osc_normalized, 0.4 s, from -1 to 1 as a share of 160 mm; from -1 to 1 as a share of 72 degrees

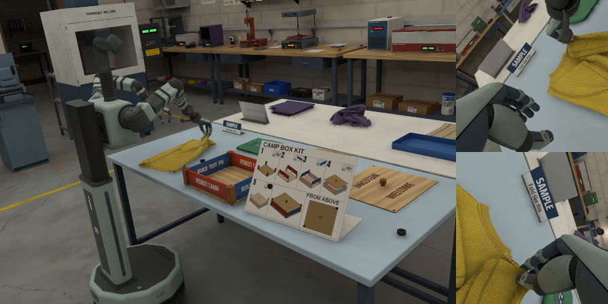R 599 -24 878, 2 -27 -96, 100 9 0, 0, tips 12 30 105, 17 43 106, 2 42 106, -10 39 102. L 464 201 960, -3 -10 -99, -97 25 0, 31, tips 13 -17 105, 18 -61 106, 3 -61 105, -11 -62 102. Base. Camera -776 -1949 1613, 58 74 -34, 76 -64 -10

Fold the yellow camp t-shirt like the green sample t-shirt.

[-0.030, 0.270, -0.152, -0.120, -0.017, 0.007, 1.00, 0.000, 0.000, 0.000, 0.000, 0.000, 0.000, 0.000, 0.000, 0.000, 0.000, 0.000, 0.000, -0.030, 0.038, -0.001, 0.000, 0.000, 0.000, 0.22, 0.000, 0.000, 0.000, 0.000, 0.000, 0.000, 0.000, 0.000, 0.000, 0.000, 0.000, 0.000, 0.000, 0.000, 0.000]
